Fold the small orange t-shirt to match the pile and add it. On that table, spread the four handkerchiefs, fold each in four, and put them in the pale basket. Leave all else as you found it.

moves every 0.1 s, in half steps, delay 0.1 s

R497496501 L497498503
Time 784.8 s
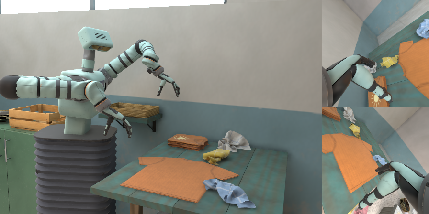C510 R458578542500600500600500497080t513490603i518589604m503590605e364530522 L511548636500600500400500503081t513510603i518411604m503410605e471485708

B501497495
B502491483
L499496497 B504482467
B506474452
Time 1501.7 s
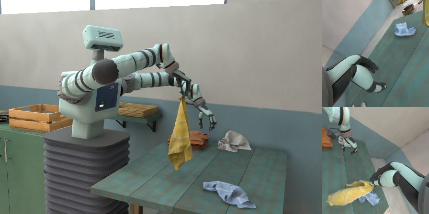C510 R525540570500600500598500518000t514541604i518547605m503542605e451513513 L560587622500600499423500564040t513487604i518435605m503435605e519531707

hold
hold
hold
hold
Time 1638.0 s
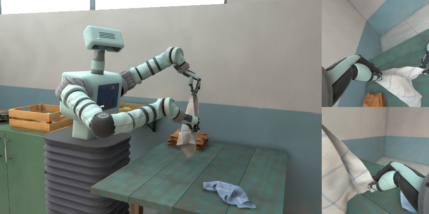C510 R538578579520574564597495475000t513531606i518541605m504542607e449559511 L540542608501600500400501498000t512464605i520459605m504459607e517499685

R475482497475498503500 L493508517500528500500
R476482495475500503500 L493508517500528500500
R477482498475500503500 L492508516500528500500
R477480499477500504500 L490508515500528500500
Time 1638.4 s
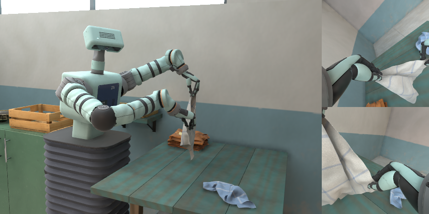C510 R533575578519585548597492476000t513531606i518541605m504542607e451552510 L539544612501600500402501520000t512464605i519459605m504458607e518505693

R474480501479500505500 L490508515499528502500
R474482501479498505500 L490510513499528502500
R474482501480498507500 L489510513500528500500
R474482501482498508500 L488510515500528500500
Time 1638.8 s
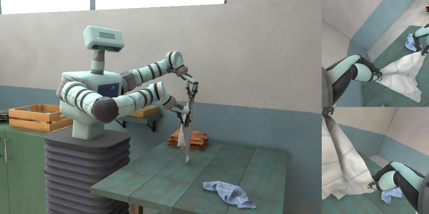C510 R528572577516593534597492478000t513531606i518541605m504542607e452544509 L538547615500600500409500541000t512464605i519460605m504458607e517510701

R472480500482498508500 L488512515500528500500
R471480502482498508500 L486514514500528500500
R471480504482498508500 L485514516500528500500
R469478503481498510500 L483514515500528500500
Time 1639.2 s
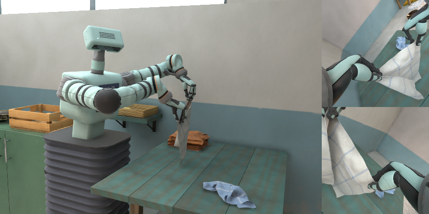C510 R522568577510597521598494480000t513531606i518541605m504542607e454536510 L535550618501600500420500560000t512464605i519460605m504458607e516515708

R468478505481498510500 L483514515500526500500
R467478507484498509500 L483514515500528500500
R467478507482498508500 L482516514499528502500
R467478507482498508500 L480516514499528502500
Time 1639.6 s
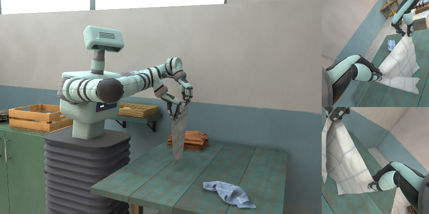C510 R515564578503600507598498482000t513531606i518541605m504542607e456526513 L532554622501600500435501576000t512464605i519460605m504458607e513518714

R465480508482498508500 L480516514500528500500
R466478506484498509500 L480516512502526501500
R472482506486498508500 L484512509502522501500m500508496
R480486503490498505500 L489508506500516500500
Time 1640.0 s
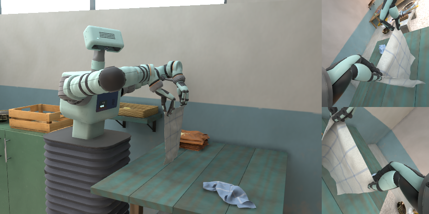C510 R508560579498600494599501483000t513531606i518541605m504542607e457517516 L528558624500600500452500588000t511464605i519460605m504457608e511521719

R489492502495500502500 L492504503500508500500
hold
hold
hold
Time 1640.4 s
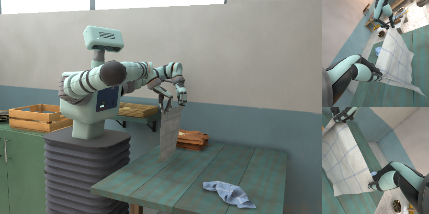C510 R506559579496599490599502484000t513532606i518541605m504542607e457515517 L527560625500600500457500590000t511464605i519460605m503457608e510521719

hold
R496496499
hold
hold
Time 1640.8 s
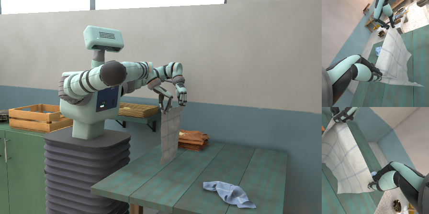C510 R506559579496599490599502483000t513532606i518541605m504542607e457515517 L527559625500600500457500590000t511464605i519460605m503457608e510521719

hold
hold
hold
R496498499
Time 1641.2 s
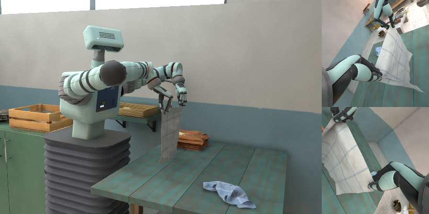C510 R506559579496599490599502483000t513532606i518541605m504542607e457515517 L527559625500600500457500590000t511464605i519460605m503457608e510521719

hold
hold
hold
hold
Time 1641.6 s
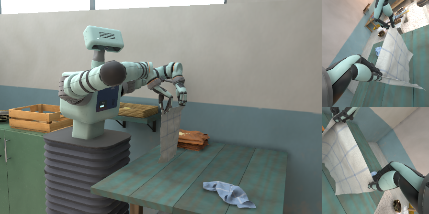C510 R506559579496599490599502483000t513532606i518541605m504542607e457515517 L527559625500600500457500590000t511464605i519460605m503457608e510521719

hold
hold
hold
hold
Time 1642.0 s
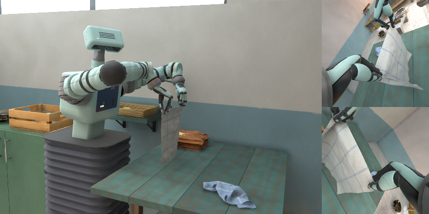C510 R506559579496599490599502483000t513532606i518541605m504542607e457515517 L527559625500600500457500590000t511464605i519460605m503457608e510521719

hold
hold
hold
hold
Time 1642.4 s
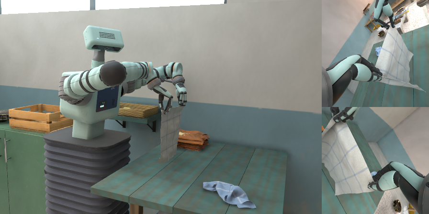C510 R506559579496599490599502483000t513532606i518541605m504542607e457515517 L527559625500600500457500590000t511464605i519460605m503457608e510521719

hold
hold
hold
hold
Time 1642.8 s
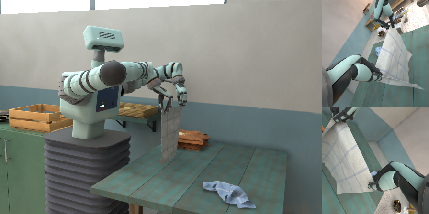C510 R506559579496599490599502483000t513532606i518541605m504542607e457515517 L527559625500600500457500590000t511464605i519460605m503457608e510521719

hold
hold
hold
hold
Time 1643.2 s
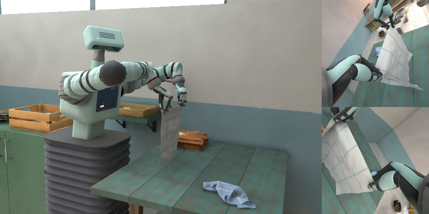C510 R506559579496599490599502483000t513532606i518541605m504542607e457515517 L527559625500600500457500590000t511464605i519460605m503457608e510521719

hold
hold
hold
hold
R489498500502500501500 L491498501501506503500
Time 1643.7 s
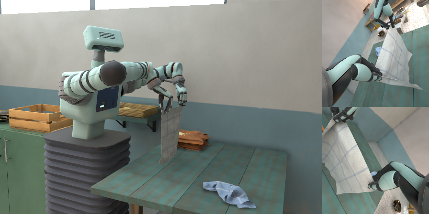C510 R506559579496599490599502483000t513532606i518541605m504542607e457515517 L527559625500600500457500590000t511464605i519460605m503457608e510521719

R483500500506500502500 L484500502500512504500
R475504499509500504500 L475504503502520505500
R470508499511500504500 L470508501503526508500
R471508497513500505500 L473508498503528510500
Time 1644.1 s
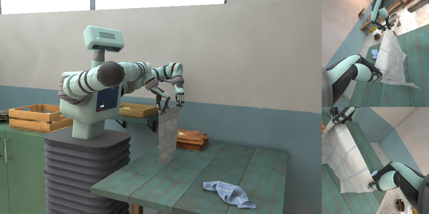C510 R501561580494600497598506484000t513532606i518541605m504542607e454516514 L522561626495600502470497595000t511464605i519460605m503457608e510522720

R477510493513500505500 L478510496503528510500
R485512490509500505500 L484512492502524507500
R490514487507500505500 L490514487502518507500
R492516486505500504500 L492516486502512505500
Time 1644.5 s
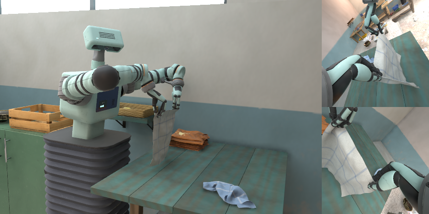C510 R498564578490599504598511484000t513532606i518541605m504542607e451520510 L519564624490599504488494599000t511464605i519460604m503457608e513526717

R492518486 L491518486500508504500
R491518484500500504500 L493518484500508504500
R494520483502500505500 L493518484501508503500
R496522483 L493520484501508503500
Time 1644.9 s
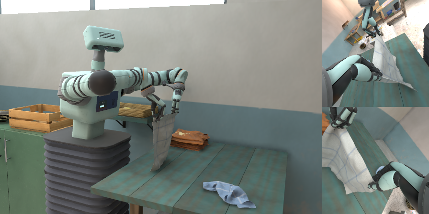C510 R497569574487599506598514485000t513532606i518541605m504542607e448524507 L518569621487599506495493600000t510464605i519460604m503457608e516529713

R495522485501500503500 L496522483499508504500
R495522485500500504500 L495524485499506504500
R496522488500500504500 L496522488501504503500
R500522489503500503500 L501522487503502503500
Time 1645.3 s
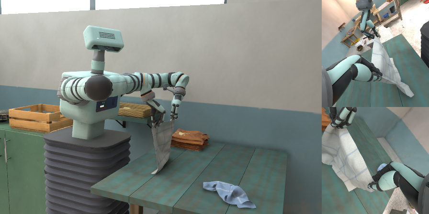C510 R496575571484598507597517485000t513532606i518541605m504542607e446528505 L517575617484599507500493600000t510464605i519460604m503457608e518533710

R505522487503502503500 L505522487503498503500
R508522484500500504500 L508522486503496503500
R510524485500500504500 L510524485503494503500
R515524484503500503500 L515524484501494503500
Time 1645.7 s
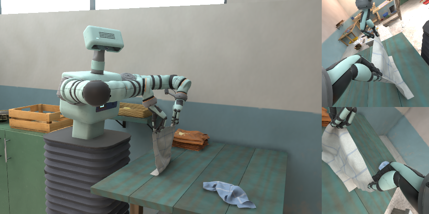C510 R498580568480598508597521485000t513532606i518541605m504542607e445533504 L519581614481598509498490599000t510464605i519460604m503457608e520537706

R517524483503500503500 L517524483501496503500
R520524482501500503500 L522524483503496503500
R524524483501500503500 L524524482503496503500
R526526482503500503500 L524524482503494503500
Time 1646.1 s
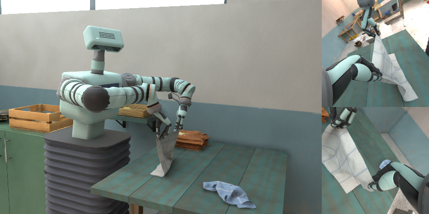C510 R503587564477597510596524485000t513532606i518541605m504542607e445538504 L524587610477597511495488599000t510464605i519460604m503457608e522541701

R526524482501500503500 L525526484501494503500
R520520486501500503500 L522520487501496503500
R514514491 L514512491
L506504496
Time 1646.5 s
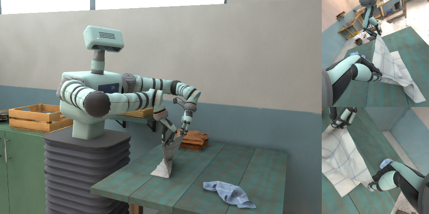C510 R509592561475596511595527486000t513532606i518541605m504542607e446542504 L529592607475596511492486599000t510464605i519460604m503457608e523544696

R500498500
hold
L497498501
R498498499
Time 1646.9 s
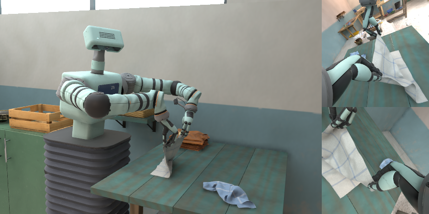C510 R509592561475596511595526485000t513532606i518541605m504542607e446542504 L530592607475596511492487599000t510464605i519460604m503457608e523544696

hold
hold
hold
hold
R497496501
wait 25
R505500498499500502500 L506500496502498501500
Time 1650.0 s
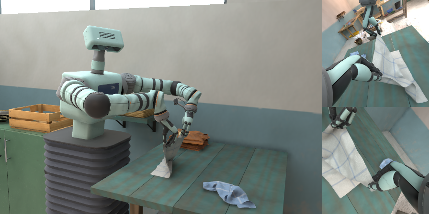C510 R509592560475596511595526485000t513532606i518541605m504542607e446542504 L530592607475596511492487599000t510464605i519460604m503457608e523544696

R516504493501500503500 L516504493502496501500
R524510488501500503500 L525508490503494499500
R531514486501500503500 L531512486503492499500
R532514484501500503500 L532516484504490501500
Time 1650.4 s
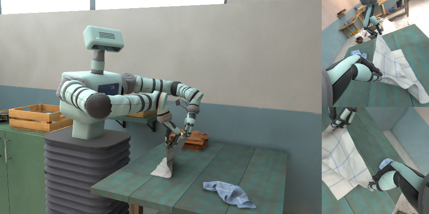C510 R513594558473596512595528486000t513532606i518541605m504542607e448544506 L534594605474596512489485598000t511464605i519460604m503457608e524546692

R531514486501500503500 L530516484504490501500
R529516486501500503500 L529514486503490499500
R529516486501500503500 L528516487503490499500
R527518487 L527516487503490499500
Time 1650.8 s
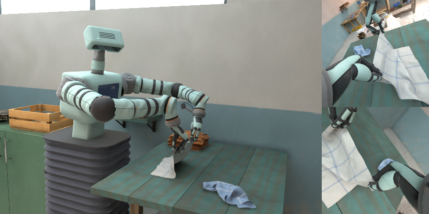C510 R521598555470595513594532486000t513532606i518541605m504542607e451547509 L542598601472595512481482597000t511464605i519460604m503457608e525548686

R526518489502500501500 L526518489503490499500
R526518489501502503500 L526520489503492499500
R524520488501502503500 L525520490503494499500
R523522490501502503500 L523520490503492499500
